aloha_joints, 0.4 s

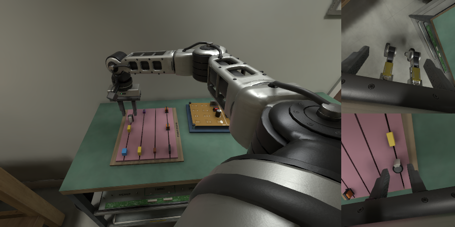R joints 85 47 -92 72 -91 83 71, 533 -323 884, 0 0 -100, 72 69 0, 36. L joints 105 37 -91 111 -76 93 -106, 388 113 1022, 0 0 -100, 0 -100 0, 110. Torso joints 391. Base. Head -50 40. Camera 95 -65 1275, 49 -59 -64, -77 -64 0
[1.834, 0.643, -1.588, 1.936, -1.324, 1.626, -1.842, 1.00, 1.484, 0.826, -1.607, 1.263, -1.594, 1.457, 1.247, 0.33, 0.391, 0.000, 0.000, 0.000, -0.874, 0.691]

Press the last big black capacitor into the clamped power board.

[1.834, 0.643, -1.588, 1.936, -1.324, 1.626, -1.842, 1.00, 1.451, 0.818, -1.613, 1.250, -1.605, 1.420, 1.241, 0.33, 0.391, 0.000, 0.000, 0.000, -0.874, 0.691]
